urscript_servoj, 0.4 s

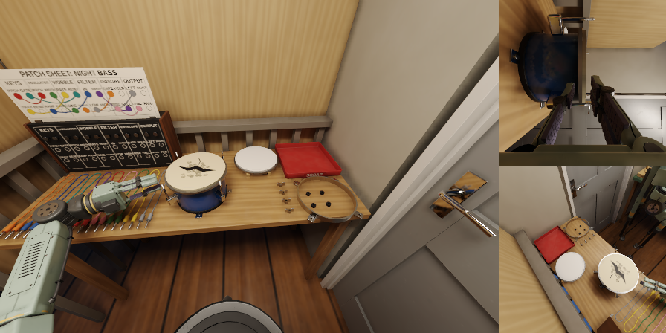R joints -82 70 76 78 24 84 -8, 715 182 130, 25 -97 0, 0 0 100, 28. Torso joints 612. Head -16 39. Camera 238 -24 533, 75 -21 -63, -28 -96 0
servoj([-1.4383, 1.2175, 1.3348, 1.3581, 0.4154, 1.4718, -0.1403])
rq_move(196)
set_torso([0.612])
set_head([-0.2795, 0.6799])

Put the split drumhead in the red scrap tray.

servoj([-1.4337, 1.2075, 1.3557, 1.4269, 0.4216, 1.3971, -0.1473])
